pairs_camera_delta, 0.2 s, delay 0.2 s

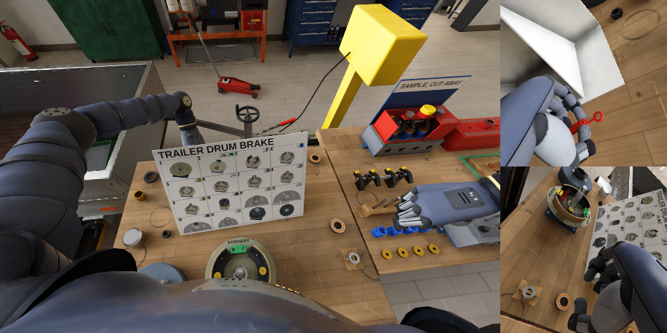R 346 131 404, 0 56 83, -100 1 -1, 13, tips 18 27 106, 17 66 107, 6 43 74, -10 41 66, -21 39 59. L -210 -17 717, 0 56 83, -33 -78 53, 0, tips 18 -36 105, 19 -57 107, 7 -44 65, -10 -41 57, -21 -40 52. Base. Head 9 56. Camera 1499, 0 -56 -83

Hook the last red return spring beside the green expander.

R: position x=+0 y=+0 z=+0 thumb thumb_x=+0 thumb_y=+0 thumb_z=+0 index index_x=+0 index_y=+0 index_z=+0 middle middle_x=+0 middle_y=+0 middle_z=+0 ring ring_x=+0 ring_y=+0 ring_z=+0 little little_x=+0 little_y=+0 little_z=+0 | L: position x=+0 y=-42 z=-62 rotation rx=-0.1 ry=+0.0 rz=+0.0 grip=+1 thumb thumb_x=+1 thumb_y=-8 thumb_z=-3 index index_x=+2 index_y=+8 index_z=-4 middle middle_x=+0 middle_y=-1 middle_z=-2 ring ring_x=-1 ring_y=-2 ring_z=-1 little little_x=+0 little_y=-2 little_z=-2 | base forward=+0 left=+0 turn_left=+0.0
